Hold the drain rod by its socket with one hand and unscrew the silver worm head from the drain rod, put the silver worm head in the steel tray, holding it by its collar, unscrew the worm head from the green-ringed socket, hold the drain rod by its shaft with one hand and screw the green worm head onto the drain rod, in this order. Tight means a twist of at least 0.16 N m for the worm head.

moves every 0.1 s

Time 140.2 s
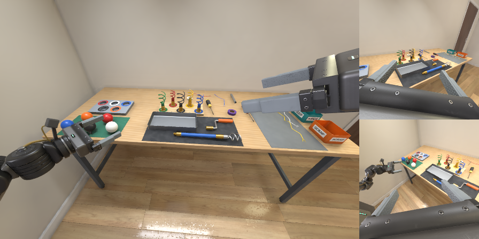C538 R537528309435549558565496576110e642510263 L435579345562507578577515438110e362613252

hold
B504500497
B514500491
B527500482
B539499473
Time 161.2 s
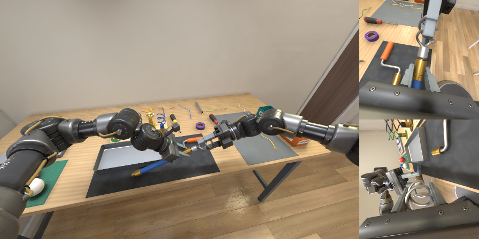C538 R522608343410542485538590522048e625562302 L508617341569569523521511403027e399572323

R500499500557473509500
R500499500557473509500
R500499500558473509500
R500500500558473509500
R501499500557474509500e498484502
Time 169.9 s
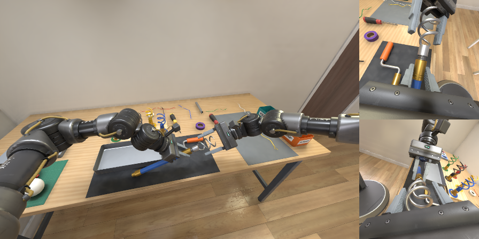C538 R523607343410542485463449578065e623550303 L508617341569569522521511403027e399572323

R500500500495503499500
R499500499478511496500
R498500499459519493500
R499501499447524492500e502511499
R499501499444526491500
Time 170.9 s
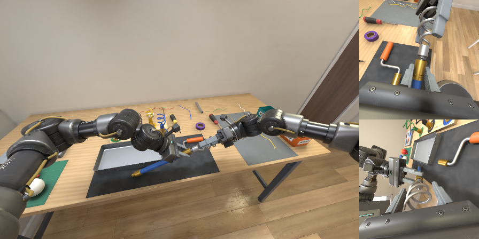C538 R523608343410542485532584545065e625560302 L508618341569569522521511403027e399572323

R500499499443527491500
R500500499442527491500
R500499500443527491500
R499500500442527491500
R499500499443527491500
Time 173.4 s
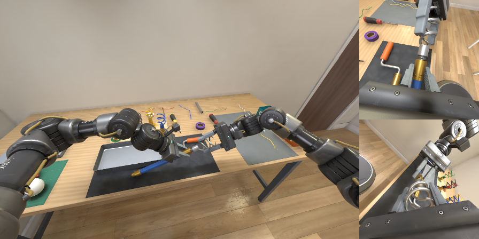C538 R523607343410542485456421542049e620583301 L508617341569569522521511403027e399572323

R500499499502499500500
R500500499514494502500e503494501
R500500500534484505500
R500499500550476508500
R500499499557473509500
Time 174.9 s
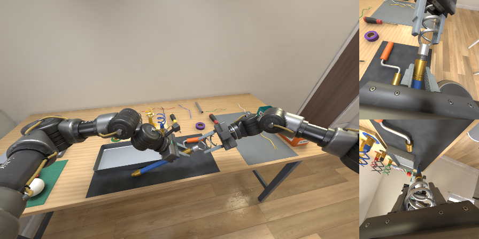C538 R523607343410542485540560431049e625567301 L508617341569569523521511403027e399572323

R500499500558474509500
R500499500558474509500
R500499500557474509500 L500499499
R500499500557473510500e500486502
R500499500557473509500
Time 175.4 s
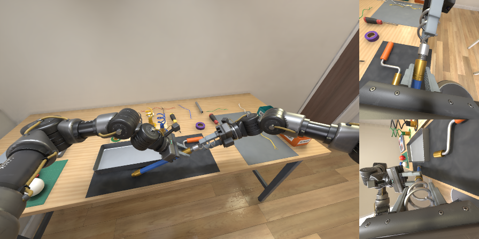C538 R523606344410542485535587533049e625560302 L508616341569569523521511403027e399571323

R500499499558473509500
R500499499557474509500
R500500500557473509500
R501500500557473509500e497484503
R501499500557473509500
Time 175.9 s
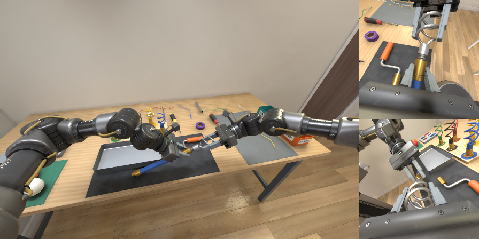C538 R523607343410542485492516598049e625554302 L508617341569569522521511403027e399572323

R502499500557473509500
R502499500557473509500
R502499500545479507500
R502499500525489504500
hold
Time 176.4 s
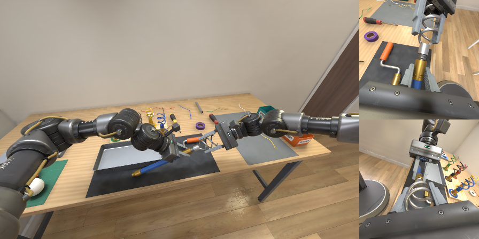C538 R524607343410542485463447577049e623549303 L509617341569569522521511403027e399572323

R501498500501500500500
hold
R501499501499501500516
hold
R501499500498501500500
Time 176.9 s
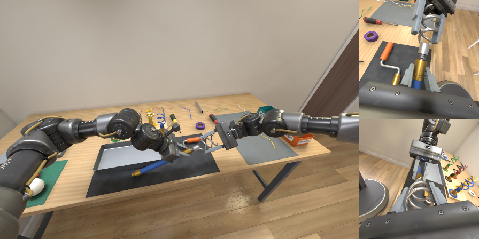C538 R524607344410542485463448577059e623549303 L508617341569569522521511403027e399572323

R501499500
R500500499494503499500
R499500499477511496500
R499500499459519493500
R499500500448525492500
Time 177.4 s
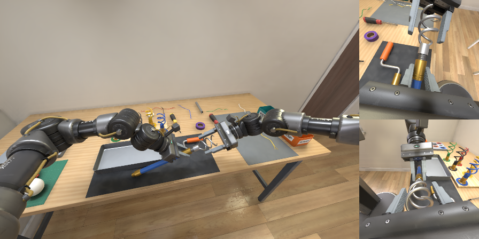C538 R523606343410542485477485596065e624551303 L508617341569569522521511403027e399572323

R499501500445526491500
R499500499443527491500
R499500499443527491500e502511498
R500500499442527491500
R500500500442527491500
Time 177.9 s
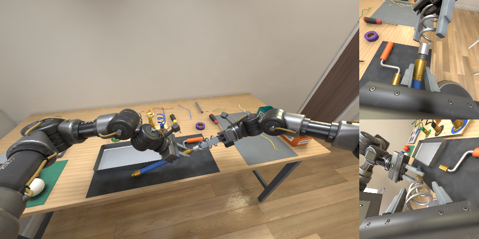C538 R523607343410542485524574563065e625558302 L508617341569569522521511403027e399572323

R500500500443527491500
R500500499444526491500
R500499499443527491500e501509499
R499499499442527491500
R499500499443526491500
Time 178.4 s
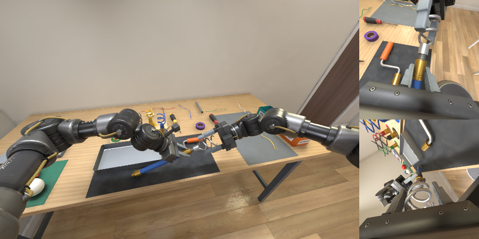C538 R523607343410542486544580459065e626564301 L508617341569569522521511403027e399572323

R500500500442527491500
R500500500442527491500
R500499500443527491500
R499499500443527491500
R500500499443527491500e498509501
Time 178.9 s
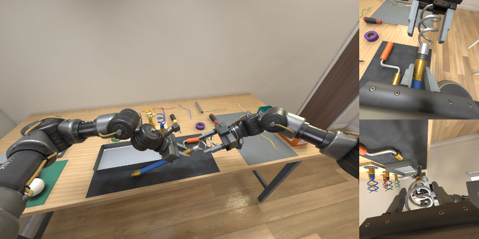C538 R523607344410542486514496401065e625571300 L508617341569569522521511403027e399572323

R500500499442527491500
R500499500442527491500
R499500500443526491500
R500500499442526491500
R500500499442527491500
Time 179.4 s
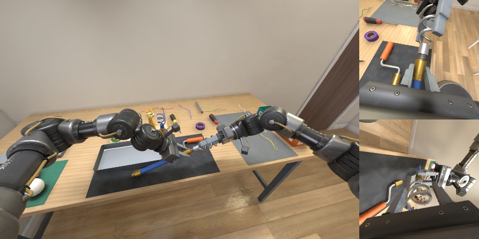C538 R523607343410542485468416456065e623577300 L508617341569569522521511403027e399572323

R500500500443527491500e496510500
R499499500443527491500
R500499499446525492500
R500500499466516495500
R500500499486507498500
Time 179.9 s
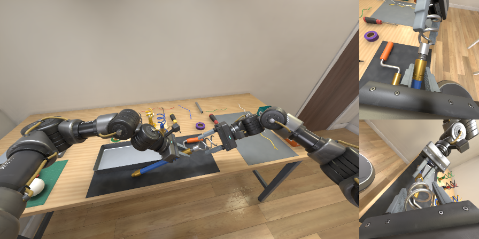C538 R523607343410542486456421542065e621582300 L508617341569569522521511403027e399572323

hold
hold
hold
R500500500501499500471
R500500500502499500500
R499499500502499500500
